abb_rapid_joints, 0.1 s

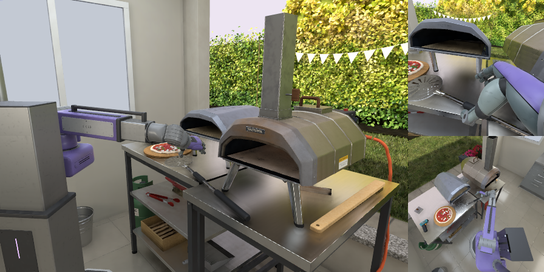R joints 103 87 92 60 -82 -47, 112 -595 149, 58 20 -79, 58 -79 22, 80, tips 15 0 122, 21 95 122, 4 95 123, -12 95 120, -28 95 102. Torso joints 703. Camera -1055 -758 503, 97 8 -23, 8 -100 0
MoveAbsJ [102.8,87.1,92.0,60.5,-81.5,-47.2], vmax, fine, tool0;
g_MoveTo 80.1;
Set_thumb [15.4,-0.1,122.0];
Set_index [21.0,95.0,121.6];
Set_middle [4.0,95.2,122.9];
Set_ring [-12.4,95.0,119.7];
Set_little [-28.3,94.9,101.9];
Set_torso [703.1];

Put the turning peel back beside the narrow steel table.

MoveAbsJ [104.6,87.3,92.8,64.4,-85.4,-45.4], vmax, fine, tool0;
g_MoveTo 80.5;
Set_thumb [15.2,-1.0,121.9];
Set_index [21.0,95.0,121.9];
Set_middle [4.2,94.7,122.8];
Set_ring [-12.4,95.2,119.7];
Set_little [-28.3,94.9,101.6];
